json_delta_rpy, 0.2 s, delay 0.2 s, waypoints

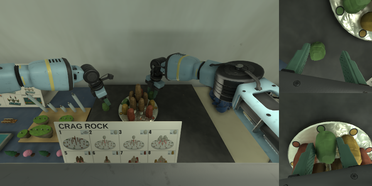R 580 -80 88, -8 11 -99, -76 -65 -1, 41. L 526 200 94, 8 -14 -99, -88 -48 0, 58. Base. Head 0 46. Camera 129 0 566, 70 0 -72, 0 -100 0

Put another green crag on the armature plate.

{"right": {"position": {"x": 0.0, "y": 10.9, "z": 0.0}, "rotation": {"roll": 0.3, "pitch": -0.1, "yaw": 0.2}, "grip": 0.28}, "left": {"position": {"x": -7.4, "y": 36.9, "z": -6.4}, "rotation": {"roll": 1.4, "pitch": 0.5, "yaw": 14.9}}, "base": {"forward": -0.4, "left": 0.2, "turn_left": 0.0}, "head": {"pan": 0.2, "tilt": -0.2}}
